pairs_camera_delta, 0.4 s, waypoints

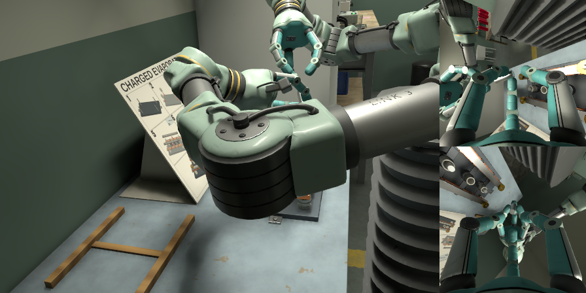R 159 -152 801, 4 90 -44, 4 -44 -90, 31, tips 0 -24 146, 21 12 147, -20 12 147. L 155 -79 759, 84 15 52, 16 85 -51, 19, tips 0 24 146, 15 -7 149, -10 -7 147. Base. Camera 1289, -8 -92 -39

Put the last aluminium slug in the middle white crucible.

R: position x=+2 y=+39 z=-19 rotation rx=-2.7 ry=-0.2 rz=-1.9 grip=+1 thumb thumb_x=+0 thumb_y=+0 thumb_z=+0 index index_x=+0 index_y=+0 index_z=-1 middle middle_x=+0 middle_y=+0 middle_z=+0 | L: position x=+0 y=+0 z=+0 grip=-14 thumb thumb_x=+0 thumb_y=-1 thumb_z=-1 index index_x=-5 index_y=+1 index_z=-2 middle middle_x=+6 middle_y=+0 middle_z=-2 | base forward=+0 left=+0 turn_left=+0.0
